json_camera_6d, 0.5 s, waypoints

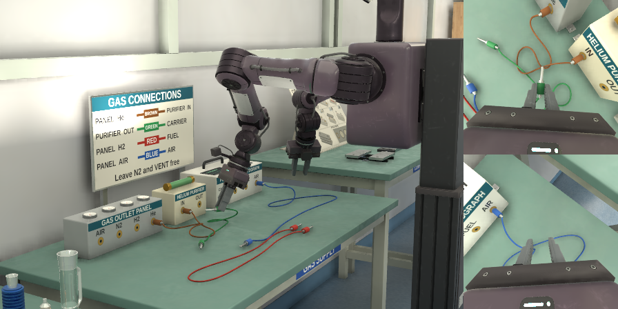R 238 60 2345, -8 82 56, 98 -4 21, 31. L -32 154 1987, -39 92 0, -36 -16 92, 14. Base. Camera 1307, 0 -98 -17
{"right": {"position": [0.238, 0.060, 2.345], "rotation": [-0.194, -0.569, 0.799, 0.977, -0.042, 0.207], "gripper": 0.031}, "left": {"position": [-0.032, 0.154, 1.987], "rotation": [-0.847, -0.357, -0.394, -0.361, -0.157, 0.919], "gripper": 0.014}, "base": [0.000, 0.000, 0.000]}

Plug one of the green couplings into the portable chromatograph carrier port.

{"right": {"position": [0.238, 0.060, 2.345], "rotation": [-0.193, -0.569, 0.799, 0.977, -0.041, 0.207], "gripper": 0.031}, "left": {"position": [0.031, 0.132, 2.111], "rotation": [-0.884, -0.451, 0.120, 0.216, -0.167, 0.962], "gripper": 0.000}, "base": [0.000, 0.000, 0.000]}
